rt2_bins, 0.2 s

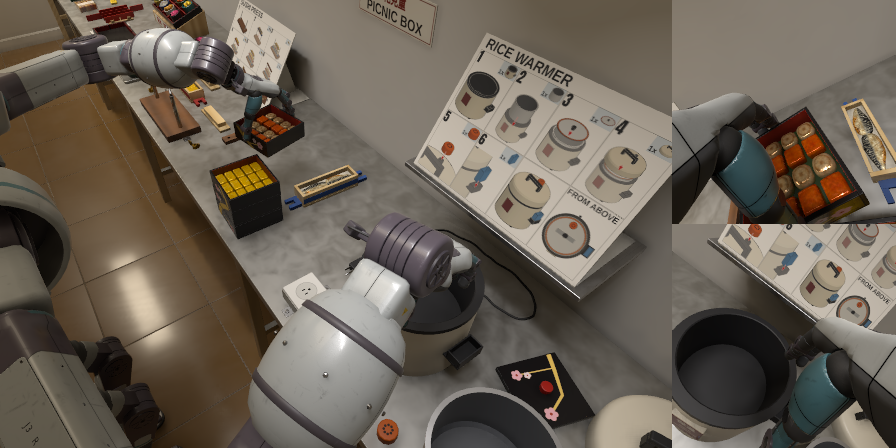R 595 -623 275, 0 0 -100, 100 0 0, 119, tips 21 -14 152, 30 130 154, 6 130 155. L 737 83 204, 2 0 -100, -100 -10 -2, 119, tips 23 18 149, 30 -138 149, 6 -137 151. Base. Camera 185 -852 911, 45 53 -72, 76 -65 0

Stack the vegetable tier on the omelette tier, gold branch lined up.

0 128 128 128 128 128 128 0 128 128 128 128 128 128 128 128 128 96 114 136 128 128 108 0 128 128 128 128 128 128 128 128 128 128 128 128
